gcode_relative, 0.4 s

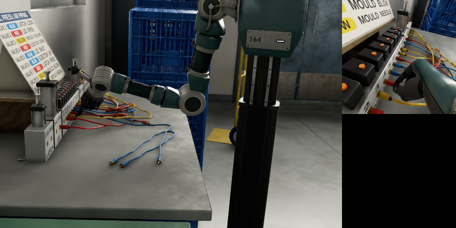R 88 -657 54, 10 -46 -88, -94 -33 6, 0, tips 15 39 124, 16 55 126, 6 44 71, -10 40 63, -21 39 57. Base. Camera 1370 104 492, -92 -28 -28, -31 95 5

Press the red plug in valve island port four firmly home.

G91 G1 X5.1 Y-7.7 Z3.7
M100 (middle) 0.0 0.1 -2.7
M100 (ring) 0.1 -0.2 -2.6
M100 (little) -0.3 0.1 -2.6
M100 (base) -0.2 0.3 0.0
